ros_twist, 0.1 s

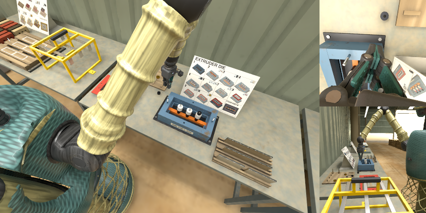R 608 -401 165, 0 0 -100, 89 -46 0, 0. Base. Camera -53 -471 863, 56 9 -82, 23 -97 5

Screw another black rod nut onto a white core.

twist: {linear: {x: 0.015, y: 0.019, z: -0.027}, angular: {x: 0.00, y: 0.00, z: 0.00}}
gripper: {position: 0.000}
cmd_vel: {linear: {x: 0.000, y: 0.000}, angular: {z: 0.00}}
